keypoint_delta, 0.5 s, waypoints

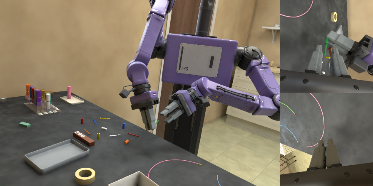R 73 335 777, 32 87 -37, -74 48 48, 9. L 132 311 826, -72 49 -49, -56 -83 -1, 22. Camera 445, 3 27 96, 99 -10 0

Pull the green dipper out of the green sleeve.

R499500500495504503507496496 L476516485500500499501500499
